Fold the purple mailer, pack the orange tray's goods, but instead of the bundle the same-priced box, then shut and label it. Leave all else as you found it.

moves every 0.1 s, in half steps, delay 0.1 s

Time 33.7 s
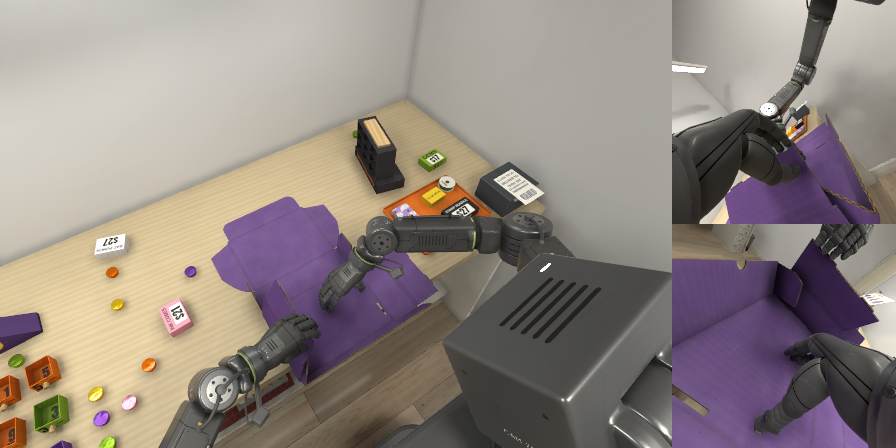C552 R502714361497600500417497445081t513490603i518589604m503590605r489590602l476588586e594663368 L483685324543582539439558446026t513479605i518441605m503441605r490440602l477439592e431664225

L464488478t500501500
L451484467t500501500e499472458
L436484460
R507516500t499512503i500496501m501488501r500496500l500497502 L429488455
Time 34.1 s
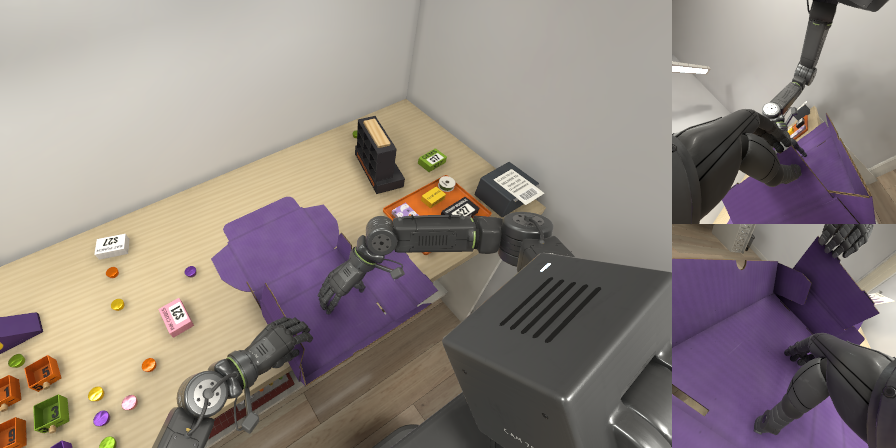C552 R502714361497600500417497445081t513490603i518589604m503590605r489590602l476588586e594663368 L479684321543582539439558446027t513480605i518441605m503441605r490440602l477439592e431661221

R507510500t500517502i500491501m500488500r500490500l500493504 L425492453
R507500500501500494500t500519502i500488501m500487500r500488500l500491504 L422494452t500503500i500496500m500497500r500497500l500497500
R506484498i500488500m500486501r500488500l501490504 L423496454497500502500t500510499i500491500m500491500r500491500l500491500
R505470497501504497500t501516501i500488500m500486501r500488500l500491503 L434494464494500506500t500514500i500486500m500486500r500487500l500486500
